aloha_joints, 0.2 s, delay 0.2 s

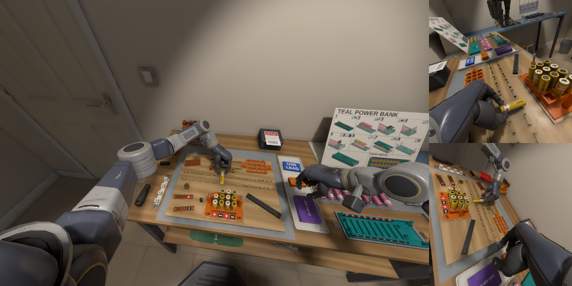R joints 91 96 -93 120 100 -48 -11, 390 -264 1006, 0 0 -100, 79 61 0, 10, tips 15 29 124, 15 64 125, 6 44 74, -9 40 66, -21 39 59. L joints 9 72 -86 32 120 -84 -65, 522 22 877, -42 0 -91, 0 100 0, 3, tips 15 -34 124, 15 -62 125, 7 -44 72, -10 -40 64, -22 -39 58. Torso joints 594. Base. Camera 116 9 1459, 72 9 -69, 13 -99 0
[0.156, 1.263, -1.495, 0.564, 2.097, -1.469, -1.132, 0.03, 0.015, -0.034, 0.124, 0.015, -0.062, 0.125, 0.007, -0.044, 0.072, -0.010, -0.040, 0.064, -0.022, -0.039, 0.058, 1.581, 1.674, -1.626, 2.102, 1.745, -0.834, -0.190, 0.11, 0.015, 0.029, 0.124, 0.015, 0.064, 0.125, 0.006, 0.044, 0.074, -0.009, 0.040, 0.066, -0.021, 0.039, 0.059, 0.594, 0.000, 0.000, 0.000]

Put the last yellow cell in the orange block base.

[0.367, 1.357, -1.552, 0.976, 2.067, -1.307, -0.887, 0.00, 0.017, -0.050, 0.119, 0.018, -0.046, 0.119, 0.007, -0.044, 0.067, -0.010, -0.040, 0.060, -0.020, -0.040, 0.055, 1.582, 1.675, -1.624, 2.104, 1.745, -0.834, -0.189, 0.11, 0.015, 0.029, 0.124, 0.015, 0.064, 0.125, 0.006, 0.044, 0.075, -0.010, 0.040, 0.066, -0.021, 0.039, 0.059, 0.593, 0.000, 0.000, 0.000]
